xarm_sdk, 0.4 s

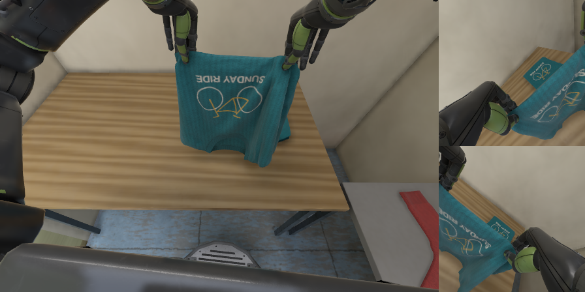R 474 -111 410, 0 0 -100, 100 8 0, 0, tips 26 49 120, 18 63 127, 5 52 124, -12 50 122, -27 52 109. L 504 117 409, -1 1 -100, -99 15 1, 2, tips 13 -32 123, 21 -48 125, 3 -49 126, -13 -48 122, -28 -49 110. Base. Head 6 54. Camera 96 5 627, 58 6 -82, 10 -100 0
right.set_servo_cartesian([473.8, -111.3, 410.4, 179.9, 0.0, 94.4])
right.set_gripper_position(0)
right.move_thumb(25.8, 49.4, 119.9)
right.move_index(18.1, 63.5, 126.6)
right.move_middle(5.1, 51.6, 124.1)
right.move_ring(-12.3, 50.1, 121.9)
right.move_little(-27.5, 52.3, 109.1)
left.set_servo_cartesian([503.8, 116.9, 408.5, 179.5, 0.6, -98.5])
left.set_gripper_position(15)
left.move_thumb(13.1, -31.9, 123.2)
left.move_index(21.3, -48.0, 124.9)
left.move_middle(3.1, -49.2, 126.5)
left.move_ring(-13.0, -48.1, 121.8)
left.move_little(-28.0, -48.6, 109.6)
base.move(0.0, 0.0, 0.0)
head.move(5.6, 54.4)

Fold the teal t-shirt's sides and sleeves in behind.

right.set_servo_cartesian([473.6, -111.2, 410.8, 179.9, 0.1, 94.4])
right.move_thumb(21.3, 77.7, 101.3)
right.move_index(19.7, 34.0, 113.9)
right.move_middle(4.5, 42.8, 119.3)
right.move_ring(-12.3, 50.0, 121.9)
right.move_little(-27.4, 52.3, 109.1)
left.set_servo_cartesian([503.9, 117.7, 408.7, 179.5, 0.6, -98.5])
left.set_gripper_position(3)
left.move_thumb(20.6, -72.7, 102.3)
left.move_index(17.6, -24.5, 111.7)
left.move_middle(5.1, -34.4, 118.2)
left.move_ring(-12.7, -46.7, 121.1)
left.move_little(-27.9, -48.6, 109.6)
base.move(3.7, -76.7, 0.9)
